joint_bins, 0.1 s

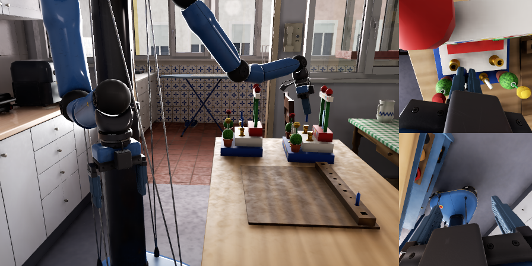R joints 0 8 101 0 -109 0, 480 -216 166, 0 0 -100, 0 -100 0, 94. L joints 81 33 67 12 -90 -48, 215 785 193, 22 13 -97, 52 -85 1, 9. Torso joints 830. Base. Camera 1123 -431 495, -80 54 -27, 56 83 0

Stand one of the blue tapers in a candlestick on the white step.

128 128 128 128 128 128 255 130 131 120 128 133 125 0 128 128 128 128
